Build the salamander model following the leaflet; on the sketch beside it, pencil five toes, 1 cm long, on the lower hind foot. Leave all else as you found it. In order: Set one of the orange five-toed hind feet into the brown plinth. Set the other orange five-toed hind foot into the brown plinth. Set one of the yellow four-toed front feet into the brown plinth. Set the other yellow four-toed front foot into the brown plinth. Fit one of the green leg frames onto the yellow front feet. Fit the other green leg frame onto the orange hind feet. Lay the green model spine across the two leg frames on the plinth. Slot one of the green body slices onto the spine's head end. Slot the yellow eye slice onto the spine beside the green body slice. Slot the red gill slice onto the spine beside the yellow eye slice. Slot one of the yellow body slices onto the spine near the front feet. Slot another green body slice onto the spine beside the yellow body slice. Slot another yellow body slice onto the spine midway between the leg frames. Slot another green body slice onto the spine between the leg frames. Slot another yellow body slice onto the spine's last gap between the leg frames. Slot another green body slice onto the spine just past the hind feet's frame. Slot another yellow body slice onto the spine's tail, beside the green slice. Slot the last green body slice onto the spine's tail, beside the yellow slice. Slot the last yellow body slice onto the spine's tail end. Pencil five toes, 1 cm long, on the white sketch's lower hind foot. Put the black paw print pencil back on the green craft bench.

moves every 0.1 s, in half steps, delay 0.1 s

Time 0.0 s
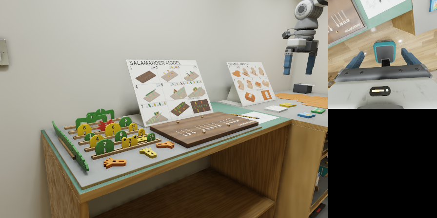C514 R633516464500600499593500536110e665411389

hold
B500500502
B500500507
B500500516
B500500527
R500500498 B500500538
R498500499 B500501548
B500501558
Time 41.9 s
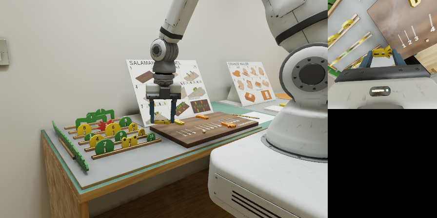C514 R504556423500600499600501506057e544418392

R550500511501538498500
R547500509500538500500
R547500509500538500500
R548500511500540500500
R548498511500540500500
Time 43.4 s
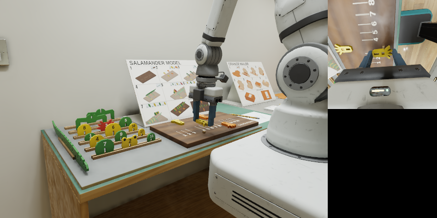C514 R538560431500600500561500421057e558416398

R502522501
R500514500
hold
hold
R500500500
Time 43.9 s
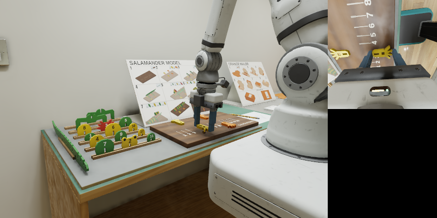C514 R538563431500600500561500421057e557418401

hold
hold
hold
R500506502
R502512501498500500500
R502514501
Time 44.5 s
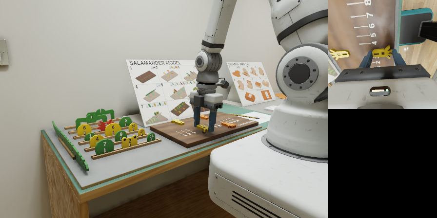C514 R538564432500600500561499421057e556419403

R500514500
R500512500
R500516500
hold
hold
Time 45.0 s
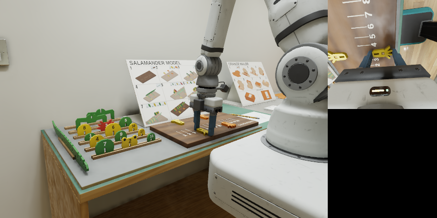C514 R538567431500600499561499421057e555420405

R500502500500500500510
hold
hold
hold
hold
hold
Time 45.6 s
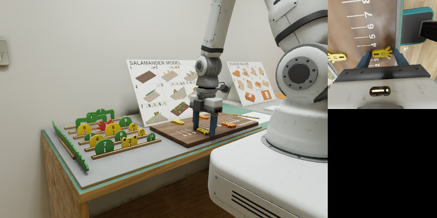C514 R539567431500600499561499421067e554420405

R500480500
R498458500
R484432502
R464422505
R433440510
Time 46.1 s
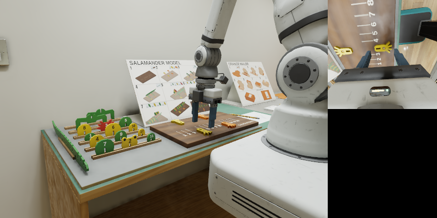C514 R535555432500600499561499421067e559414394

R407468514500500500460
R393488518500500500460
R391496518500500500460
R391498516500500500460
R389498517500500502461
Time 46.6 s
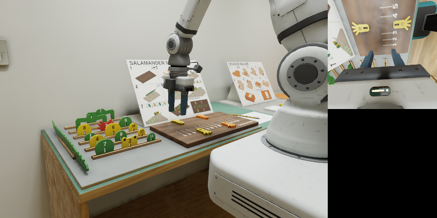C514 R509550436501600500561499421044e548418395

R389498519
R391498518
R391498518
R391498516
R391498516
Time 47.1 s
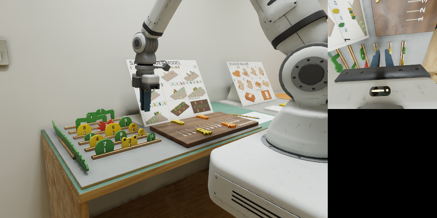C514 R480550440501600500561500421014e533426399

R391498516
R389498519
R391498518
R391498518
R395498517
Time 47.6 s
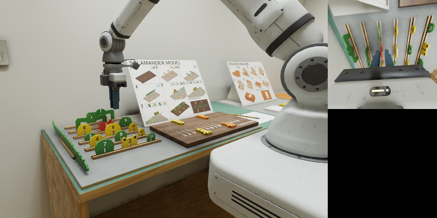C514 R451549444501600500561499421014e517440402

R409500514
R427502512
R452508507
R476516504
R492516502
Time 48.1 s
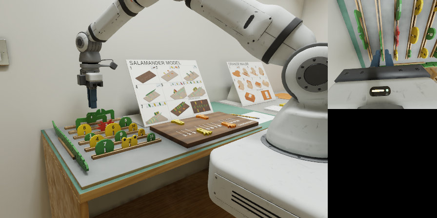C514 R435551447501600500561500421014e507452404

R498512500
hold
R500502500
hold
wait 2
R500516498
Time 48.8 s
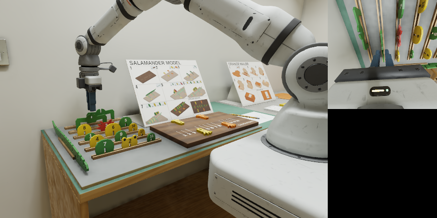C514 R434553447500600500561500421014e507453405

R497532497
R497538497
R500530498
R502522500
R500514500
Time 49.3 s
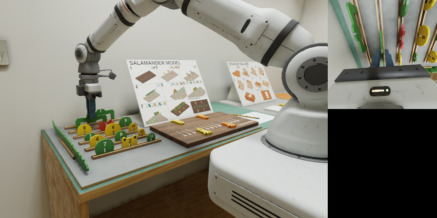C514 R434561446500600500561500421014e505457406

hold
hold
R502500500500500500486
hold
R500500500
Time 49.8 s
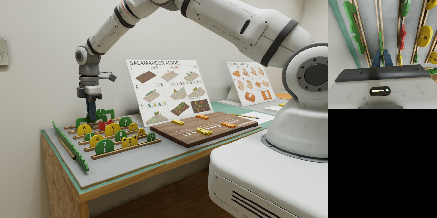C514 R434562446500600500561500421004e505457406

hold
hold
hold
R500482500
R500460500
R502430500
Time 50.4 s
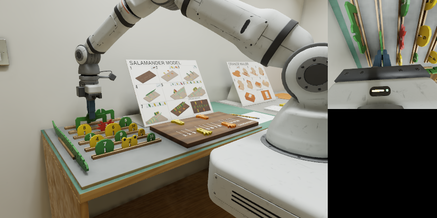C514 R434558446500600500561500421004e505455405

R503412497500498500500
R513416493498488500500
R523436486498474500500
R533464484498466500500
R537486481499462502500
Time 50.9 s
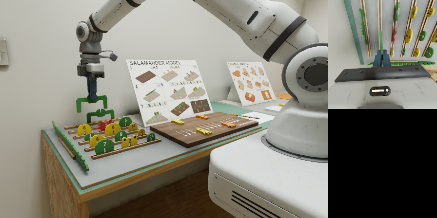C514 R438541444499600499573500431004e513444402

R539500482499462502500
R543500483500462502500
R550500486500462502500
R559500490499462502500
R568500494499462502500
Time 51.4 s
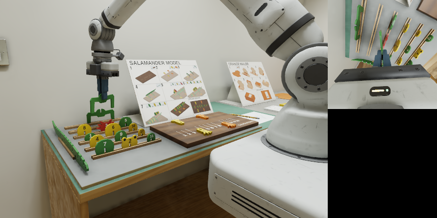C514 R450541440497600498592502460004e521435399

R577498496500462502500
R586498500500462502500
R593500502500460502500
R600500506499460502500
R604500506500462502500
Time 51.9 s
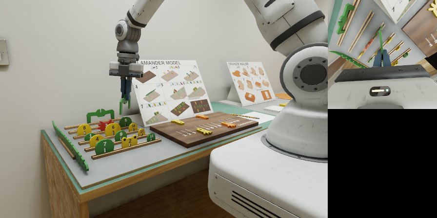C514 R473541441495600496600505495004e535425397

R607498507500462502500
R607498507500462502500
R605500507500462502500
R605500507500462502500
R605500507503460503500
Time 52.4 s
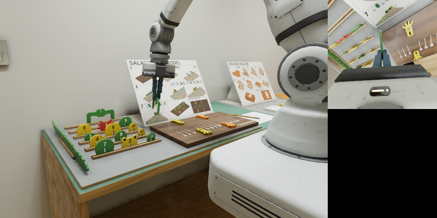C514 R501540443493600495595508529004e550418396

R607500507503460503500
R604506506502462501500
R598516507500464502500
R574536507500472502500
R548550503500482500500
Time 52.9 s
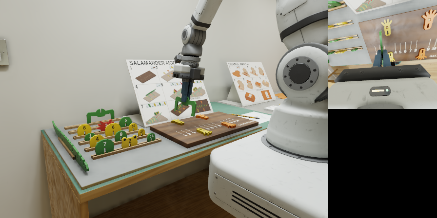C514 R526544445491599493581511557004e561415396

R521548501
R508536500502498500500
R502522501
R500512500
R498506500
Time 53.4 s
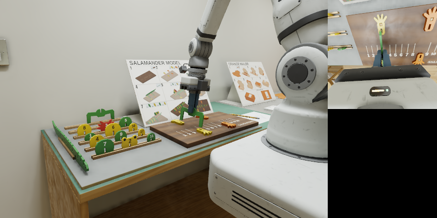C514 R529553445492599494579510560004e559418402

hold
hold
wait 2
R500504502500498500500
R500510502
R501512504
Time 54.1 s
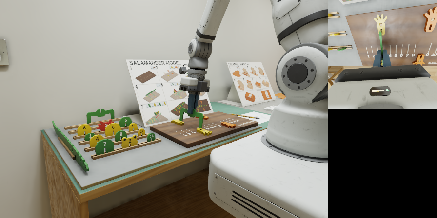C514 R529554445492599494579510561004e558418403

R500508502
R502504501
R502504501
R502504501501500498500
R500504500503500497500
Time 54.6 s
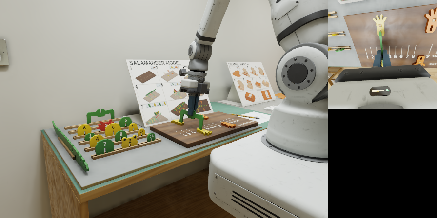C514 R529555446492599494579510561004e558419404

R498502499505500495500
R498504499506500492500
R495504497506500492500
R495506497506500492500
R498506499
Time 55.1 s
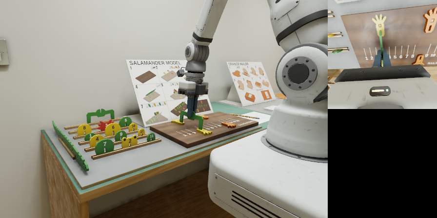C514 R528556445497600498579503561004e555419403

R500508498503500497500
hold
hold
hold
R500504500500500500510
hold
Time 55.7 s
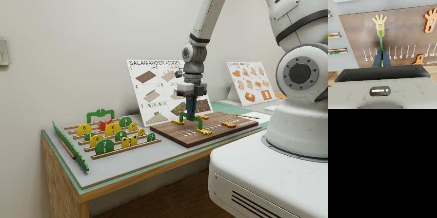C514 R528557445500600500579500561004e554419403

hold
hold
hold
hold
R500478500
R498456499500498500500
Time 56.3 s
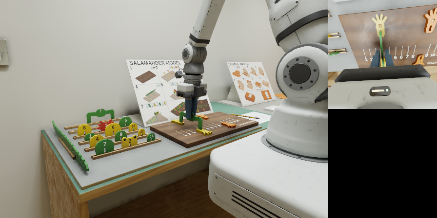C514 R528557445500600500579500561014e555419402

R483434496500492500500
R462430495500486500500
R431452496500476500500
R408484496500466500500
R396502494498462500500
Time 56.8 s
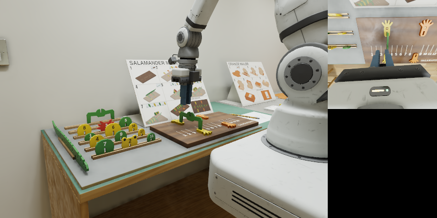C514 R518543444500600500570500571014e554416394

R393504493498460500500
R395500493500460500500
R395500493500462500500
R395502493500462500500
R396504494500462502500
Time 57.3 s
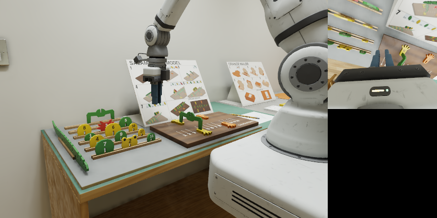C514 R490544442501600500541500591014e539422397

R396502494500462502500
R398502494500462502500
R401502497500460500500
R406502504500462500500
R415502514500462502500
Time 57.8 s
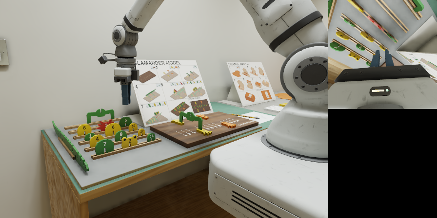C514 R463545441501600500507500600014e524432399

R425502522500462502500
R438502532500462502500
R446504542500462500500
R455504554500462500500
R464504562500460500500
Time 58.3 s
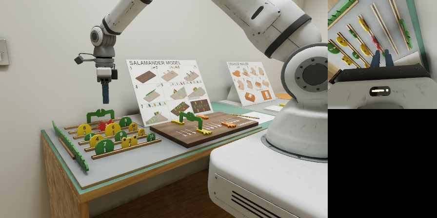C514 R446545448501600500472500596014e514444405

R469502567500462502500
R473504566500464502500
R477514559500468500500
R482524545500474500500
R488528528502484501500
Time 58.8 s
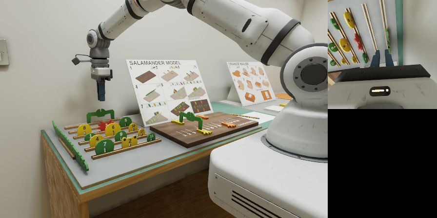C514 R438548464501600499443501582014e509459414

R495526512
R499520502
R500512500500500500500
R500506500
hold
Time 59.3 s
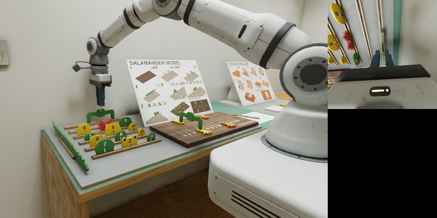C514 R437553467500600500439500579014e508462415

hold
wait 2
R498514500
R498530500498500499500
R498538500
R498530500
